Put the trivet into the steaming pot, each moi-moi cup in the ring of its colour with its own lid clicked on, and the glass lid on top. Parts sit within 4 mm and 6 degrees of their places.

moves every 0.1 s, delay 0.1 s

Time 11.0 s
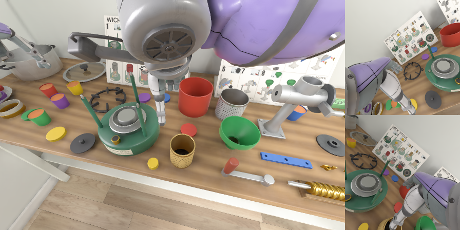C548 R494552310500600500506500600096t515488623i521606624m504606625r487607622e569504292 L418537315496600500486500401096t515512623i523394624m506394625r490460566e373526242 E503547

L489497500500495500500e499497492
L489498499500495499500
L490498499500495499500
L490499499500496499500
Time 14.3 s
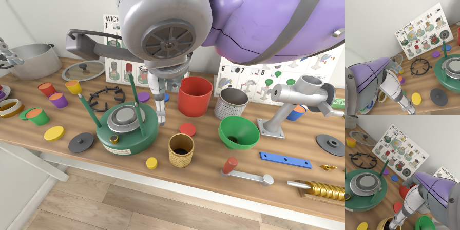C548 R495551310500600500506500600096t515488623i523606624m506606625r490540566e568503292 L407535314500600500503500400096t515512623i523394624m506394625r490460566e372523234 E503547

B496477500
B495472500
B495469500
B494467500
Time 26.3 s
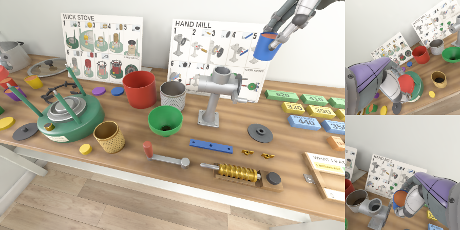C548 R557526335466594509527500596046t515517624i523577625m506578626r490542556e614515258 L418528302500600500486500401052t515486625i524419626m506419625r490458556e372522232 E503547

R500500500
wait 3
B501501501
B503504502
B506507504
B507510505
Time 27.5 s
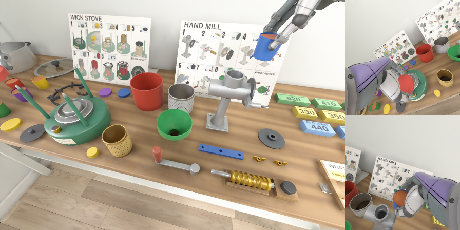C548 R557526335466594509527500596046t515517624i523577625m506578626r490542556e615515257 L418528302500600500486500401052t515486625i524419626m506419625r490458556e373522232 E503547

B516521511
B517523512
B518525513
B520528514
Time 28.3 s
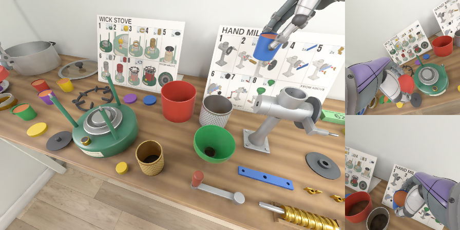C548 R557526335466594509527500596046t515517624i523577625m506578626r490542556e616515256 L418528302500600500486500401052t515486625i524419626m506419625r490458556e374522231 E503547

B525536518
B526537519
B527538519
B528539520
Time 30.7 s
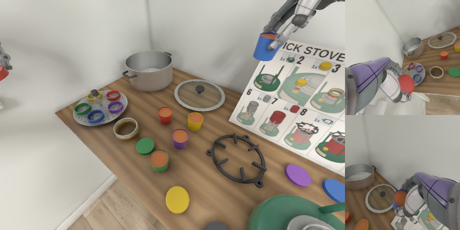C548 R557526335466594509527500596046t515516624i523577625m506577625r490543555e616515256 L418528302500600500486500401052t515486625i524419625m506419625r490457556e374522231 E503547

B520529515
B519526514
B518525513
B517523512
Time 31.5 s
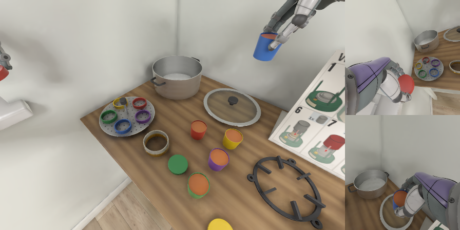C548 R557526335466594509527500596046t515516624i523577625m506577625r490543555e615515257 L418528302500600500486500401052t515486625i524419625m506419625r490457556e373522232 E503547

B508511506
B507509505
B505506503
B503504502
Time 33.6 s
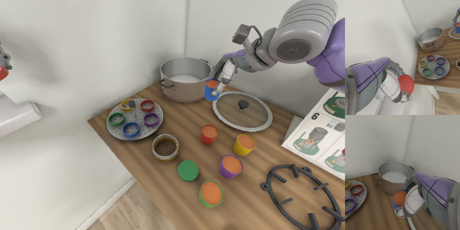C548 R530562337465594503509500600046t515516624i523577625m506577625r490543555e608528269 L418528302500600500486500401052t515486625i524419625m506419625r490457556e372522232 E503547

R469541502500492500500
R477536501500494500500
R484530500
R492523500501499501500
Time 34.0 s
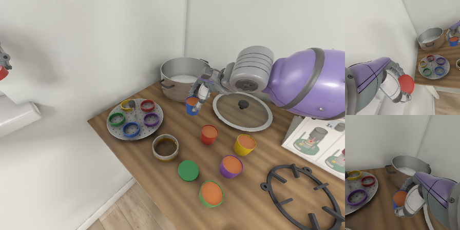C548 R517579337465594499498500600046t515516624i523577625m506577625r490543555e601536276 L418528302500600500486500401052t515486625i524419625m506419625r490457556e372522232 E503547

R497518500
R500514500500500500500
R500510500
R500507500
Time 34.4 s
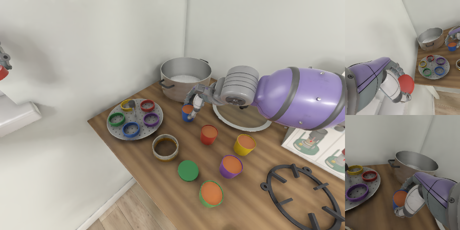C548 R515588338464593499497500600046t515516624i523577625m506577625r490543555e599541277 L418528302500600500486500401052t515486625i524419625m506419625r490457556e372522232 E503547

R500504500
R500502500
hold
Rm500495499
hold
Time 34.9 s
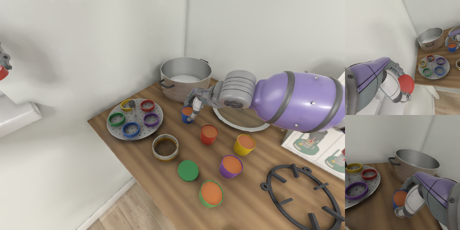C548 R515590338465593499497500600046t515516624i523577625m506577625r490543555e599542277 L418528302500600500486500401052t515486625i524419625m506419625r490457556e372522232 E503547

Rt500509499i500497499m500496499
Rt500503500i500499500m500499500
Rt500499500i500501500m500501500
Rt500498500i500501500m500501500
Rt500498500i500502500m500502500
Rt500498500i500502500m500502500
Rt500495500i500506500m500505500r500499502
Rt500490500i500511500m500510500r500499505
Ri500509500m500509500r500497506
Rr500498507
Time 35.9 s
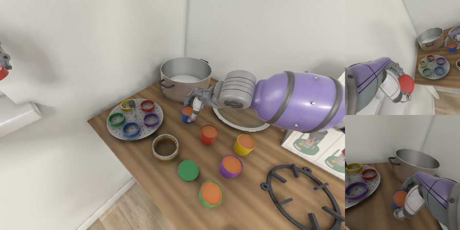C548 R515590338465594499497500600060t515509625i524585625m506584625r490542557e599542277 L418528302500600500486500401052t515486625i524419625m506419625r490457556e372522232 E503547

Rr500499505
Rr500500504
hold
hold
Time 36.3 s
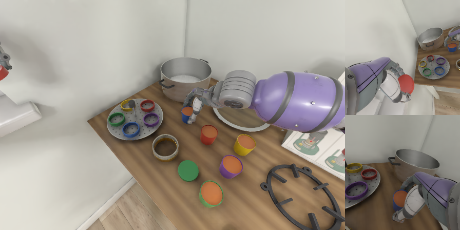C548 R515590338465594499497500600071t515503625i524590625m506590625r490540565e599542277 L418528302500600500486500401052t515486625i524419625m506419625r490457556e372522232 E503547

R504489501 Lt502463489i498519497
R507476501
R505461504
R497454507e498475506
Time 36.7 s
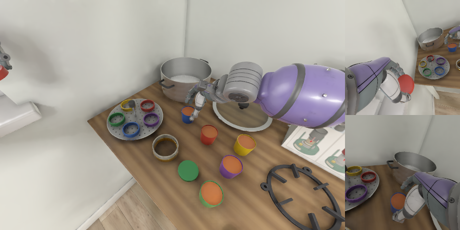C548 R516584338465594499497500600071t515503625i524590625m506590625r490540566e600539276 L418528302500600500486500401052t514486624i524419625m506419625r490457556e372522232 E503547

R477461508e481478519
R457476507500500499500e467486528
R443488503501498495500
R440495499501496490500
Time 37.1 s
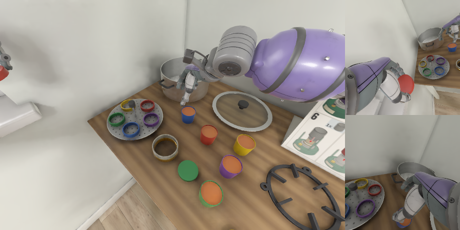C548 R505570341466594499497500600071t515503625i524590625m506590625r490540566e593531283 L418528302500600500486500401052t514486624i524419625m506419625r490457556e372522232 E503547

R439499496502494487500
R438500495502493485500
R441501495502494485500
R444501494502494486500
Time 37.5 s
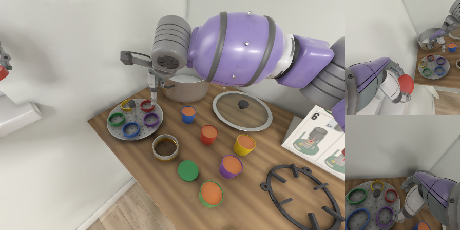C548 R480569340484599498488500599071t515503625i524590625m506590625r490540566e568526296 L418528302500600500486500401052t514486624i524419625m506419625r490457556e372522232 E503547

R455501495502495488500
R468501496502496492500
R484501498501498496500
hold
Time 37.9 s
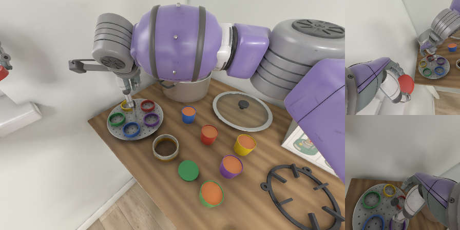C548 R464570338500600500482500598071t515503625i524590625m506590625r490540566e545522299 L418528302500600500486500401052t514486624i524419625m506419625r490457556e372522232 E503547

hold
R500500500
R500502500t500502500i500496500m500497500
R499510500t500508500i500491500m500492500
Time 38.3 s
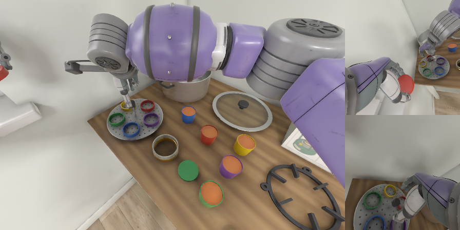C548 R464570338500600500482500598071t515503625i524590625m506590625r490540566e543522299 L418528302500600500486500401052t514486624i524419625m506419625r490457556e372522232 E503547

R500518501500499500500t500511500i500487500m500488500
R500521501t500511500i500493500m500489500
R500517500t500508500i500495500m500495500
R500510500t500503500i500497500m500497500
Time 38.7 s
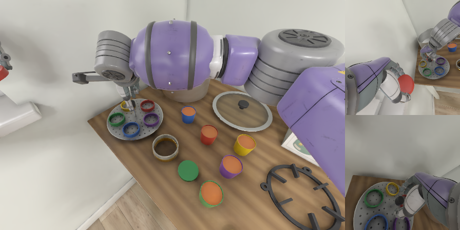C548 R464577338500600500481500598048t515515625i524578625m506578625r490540566e543525299 L418528302500600500486500401052t514486624i524419625m506419625r490457556e372522232 E503547

Rt500503500
R500500500t500503499i500498500m500497499 Lt504463489m500518496
Rt500501500m500499500
hold
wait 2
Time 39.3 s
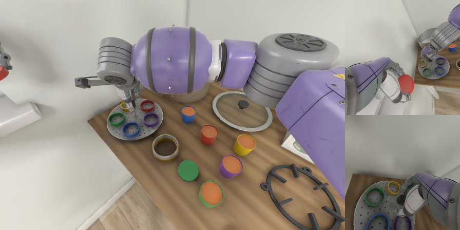C548 R463578338500600500481500598042t515518625i524575625m506575625r490540566e543526299 L418528302500600500486500401052t515486624i524419625m506419625r490457556e372522232 E503547

R499499500
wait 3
Rt500505500i500496500m500495500
hold
Rt500505500i500496500m500495500
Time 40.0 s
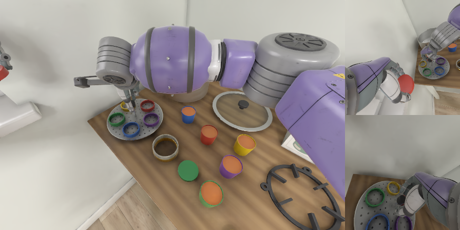C548 R463578338500600500481500598040t515519625i524574625m506574625r490540566e543526299 L418528302500600500486500401052t515486624i524419625m506419625r490457556e372522232 E503547

Rt500505500i500496500m500495500
Rt500505500i500496500m500495500
Rt500505500i500496500m500495500
Rt500505500i500496500m500495500
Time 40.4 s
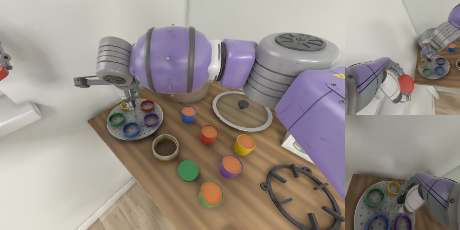C548 R463578338500600500481500598028t515525625i524569625m506567625r490540566e543526299 L418528302500600500486500401052t515486624i524419625m506419625r490457556e372522232 E503547

Rt500505500i500496500m500495500
Rt500505500i500496500m500495500
Rt500500499i500496500m500500499
Ri500495500m500500499
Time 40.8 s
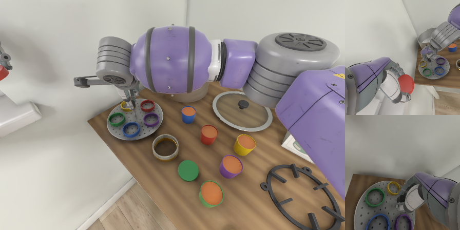C548 R463578338500600500481500598019t515529625i524564625m506563626r490540566e543526299 L418528302500600500486500401052t515486624i524419625m506419625r490457556e372522232 E503547

Ri500495500
Rt500505499i500499499m500498499
Rt501512497i499497498m500495498r500500498
Rt502518495i499494497m500492497r500500497
Rt501515496i499494498m500493498
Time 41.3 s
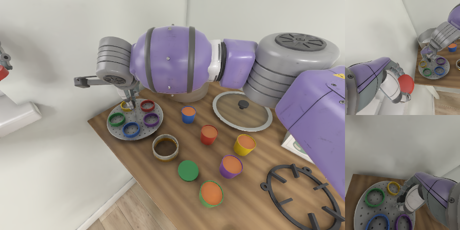C548 R463578338500600500481500598017t515530624i524561625m506563625r490540565e543526299 L418528302500600500486500401052t515486624i524419625m506419625r490457556e372522232 E503547

Rt501513497r500500497
Rr500500497
Rm499493497
Rr500501497
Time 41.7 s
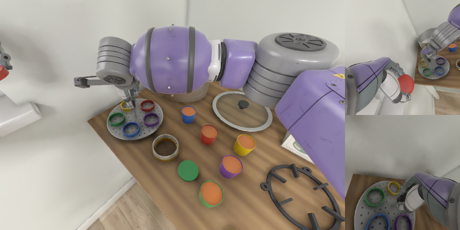C548 R463578338500600500481500598016t515531624i524561625m507563625r490540561e543526299 L418528302500600500486500401052t515486624i524419625m506419625r490457556e372522232 E503547

hold
R500494500
R500482500r500501498
R501466501500501500500t501514496r500501498 Lt505463490
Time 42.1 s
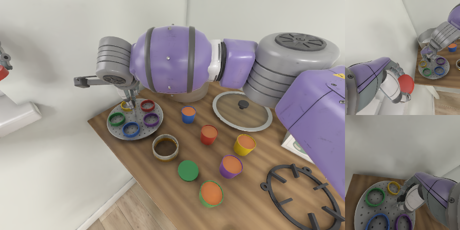C548 R463578338500600500481500598016t515531624i524561625m506563625r490541558e543526299 L418528302500600500486500401052t515486624i524419625m506419625r490457556e372522232 E503547

R502452502500502500500t501516495i498493498m500492497
R507446507500502500500t502518494i498492497m500491496r500501499
R516449515500502500500t502519494i498491497m500490496
R526460526i499491497
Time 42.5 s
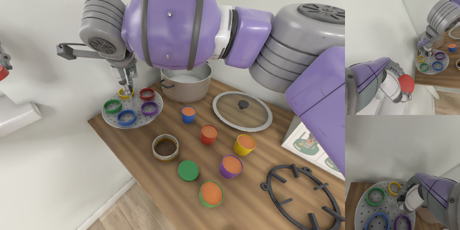C548 R464560340500600500483500598015t515531624i523561625m506563625r490542556e543517298 L418528302500600500486500401052t517486624i524419625m506420625r490457556e372522232 E503547

R534472535500502500500
R539485540500502500500
R541493542500502500500 Lt502463489
R541497542
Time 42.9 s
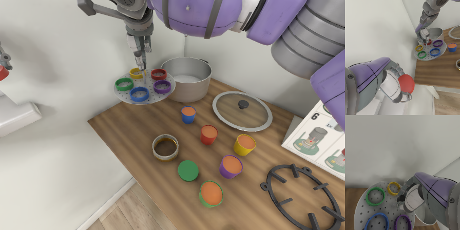C548 R477548353500600500485500599015t516531624i524561625m506562625r490543556e550512297 L418528302500600500486500401052t517486624i524419625m506420625r490457556e372522232 E503547

R540498542501502500500
R541498542
R540498541500502500500
R541498541500502500500
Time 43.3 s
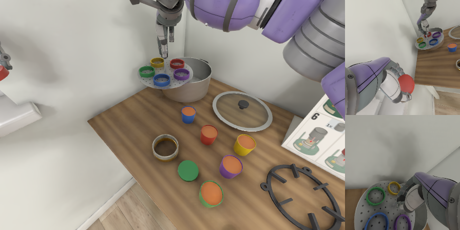C548 R495547370500600500487500599015t516531624i524561625m506562625r490543556e554513297 L418528302500600500486500401052t517486624i524419625m506420625r490457556e372522232 E503547

R538498540501502500500 Lt501463489
R532498534
R525498527501501500500t500518493
R514499516
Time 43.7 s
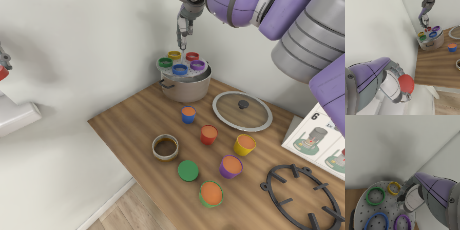C548 R511547386500600499490501599015t516531624i524561625m506562625r490543556e549514298 L418528302500600500486500401052t516486624i524419625m506419626r490457556e372522232 E503547

R505499507
R501498502
hold
hold
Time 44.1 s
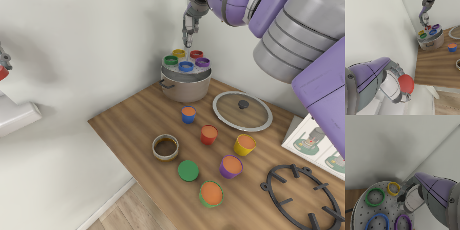C548 R515547391499600500490500600015t515531624i524561625m506563625r490543556e543513298 L418528302500600500486500401052t515486624i524419625m506419626r490457556e372522232 E503547

R499510500
R498522500500499500500
R499532500
R500535500500499500500
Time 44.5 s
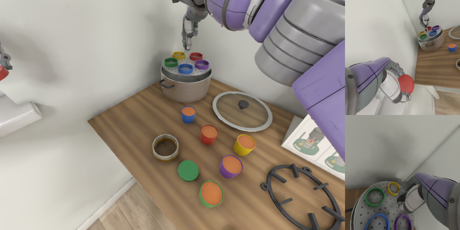C548 R515551391500600500490500599015t515531624i524561625m506563625r490543556e545516298 L418528302500600500486500401052t515486624i524419625m506419626r490457556e372522232 E503547

R500537499t502518495m500489495
R500536499
R500535499
R500531500
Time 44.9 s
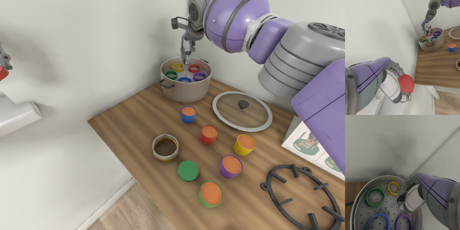C548 R515567391500600500489500599015t515531624i524560625m507562625r490543556e550524299 L418528302500600500486500401052t515486624i524419625m506419626r490457556e372522232 E503547

R500523500
R500515500
R500505500
hold
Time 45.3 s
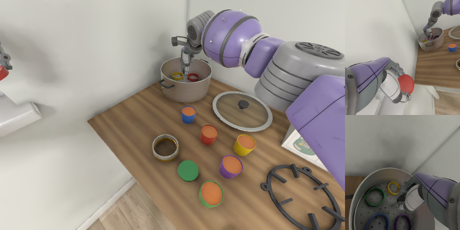C548 R515577391500600500489500599015t515531624i524560625m507562625r490543556e550529299 L418528302500600500486500401052t515486624i524419625m506419626r490457556e372522232 E503547

hold
hold
R500499500
hold
hold
hold
R500499500
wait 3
R500500500t501513496i499495499m499492497
Rt500504499i500498500m500498499
Rt500499500i500501500m500501500
Rt500499500i500501500m500501500
Rt500498500i500502500m500502500
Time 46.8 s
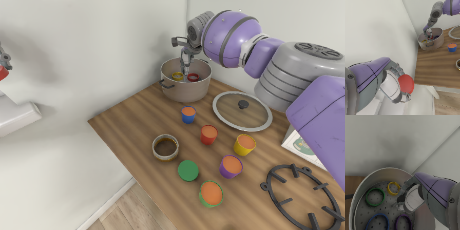C548 R515577391500600500489500599019t515529625i524562625m507564625r490543556e550529299 L418528302500600500486500401052t515486624i524419625m506419626r490457556e372522232 E503547

Rt500498500i500503500m500502500
Rt500494500i500507500m500506500r500499502
Rt500491500i500510500m500509500r500499505
Ri500509500r500497506
Rr500498506
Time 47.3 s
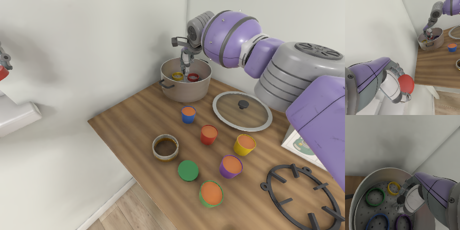C548 R515577391500600500489500599034t515522625i524571625m507572625r490542559e550529299 L418528302500600500486500401052t515486624i524419625m506419626r490457556e372522232 E503547

Rr500499505
hold
hold
Rr500500501
hold
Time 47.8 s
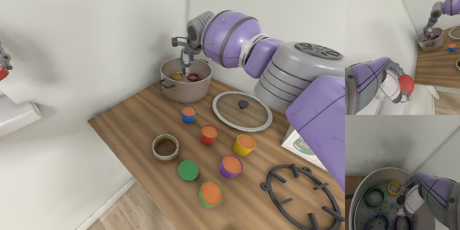C548 R515577391500600500489500599040t515519625i524574625m507574625r490540566e550529299 L418528302500600500486500401052t515486624i524419625m506419626r490457556e372522232 E503547

hold
R500490499 L512500501
R501478498 L525500503
R506465495500501500500 L539500505500501500500
R511457490 L549500506
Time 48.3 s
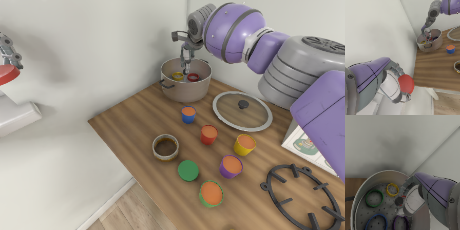C548 R515571390500600500489500599040t515519625i524574625m507574625r490540566e551527299 L424528303500600500486500401052t515486624i524419625m506419626r490457556e373523238 E503547

R519456482500501500500 L555500506500501500500e522502565
R526462474 L556500506500501500500e525488555
R533469466499501500500 L558501506500502500500e526479547
R536478462499501500500 L558504507
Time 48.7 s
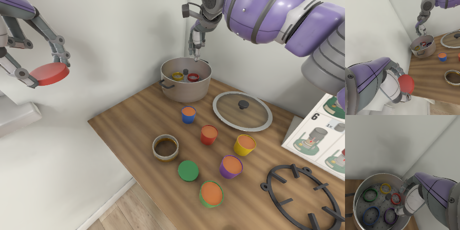C548 R523554382500600501490499600040t515519625i524574625m507574625r490540566e565519296 L447528305500600500484500401052t515486624i524419625m506419626r490457556e381523263 E503547

R538482461 L557509507
R538486461499501500500 L556514507500501500500
R538485461 L554518506
R538485461499501500500 L552522505500502500500
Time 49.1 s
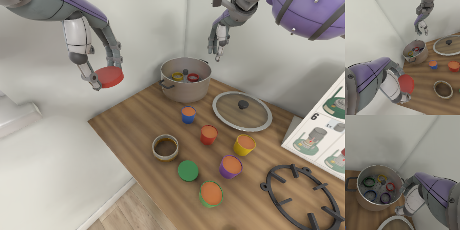C548 R539547365500600501492499600040t515519625i524574625m507574625r490540566e587516287 L471532308500600500483500401052t515486624i524419625m506419626r490457556e397519283 E503547

R538486461 L548527505
R537486461499501501500e521499481 L546531505500501499500e525480513
R538486461e532500465 L545535505e525481512
R539485460500501500500 L542536505501501499500
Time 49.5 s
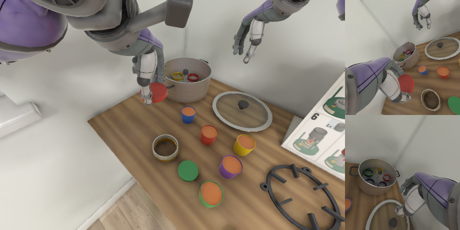C548 R554541349500600500494500600040t515519625i524574625m507574625r490540566e603516273 L491544310499600500481500402052t515486624i524419625m506419626r490457556e413517294 E503547

R539485460500501500500 L543538505
R538486461 L542539506500501499500
R538486462499501500500 L542539505500501500500
R537485462 L541538504
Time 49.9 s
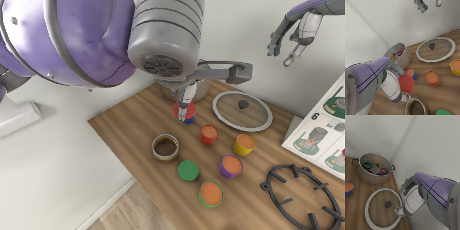C548 R570535333500600501495499600040t515519625i524574625m507574625r490540566e615516256 L509560312500600500480500402052t515486624i524419625m506419626r490457556e428520301 E503547

R537485462499501500500 L541537504500501499500e539518507
R534486465 L538534505500501499500e533516505
R526490473 L529527504
R519493481 L521521503501501500500
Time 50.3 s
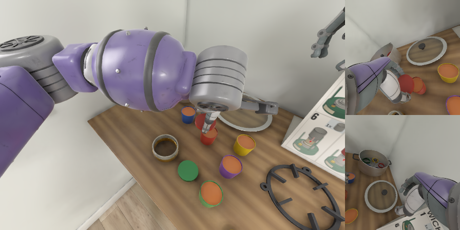C548 R584529317500600501496499600040t515519625i524574625m507574625r490540566e621518240 L525575314500600499478499402052t515486624i524419625m506419626r490457556e443528304 E503547

R510495490 L511509502
L503504501
hold
hold
